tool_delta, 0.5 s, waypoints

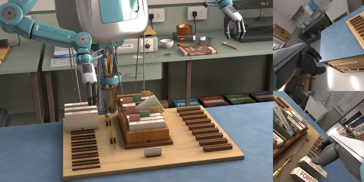R -179 546 1348, 1 100 -1, 19 -1 -98, 25, tips 16 27 124, 21 66 125, 4 67 125. L 423 409 1728, 0 100 0, -63 1 78, 29, tips 15 -25 124, 21 -69 125, 4 -69 125. Base. Camera 690, -1 36 93, 100 3 0

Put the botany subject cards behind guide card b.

R485486553501500502499t500500500i499500500m500500500 L500500500t500500500i500500500m500500500 B500500500
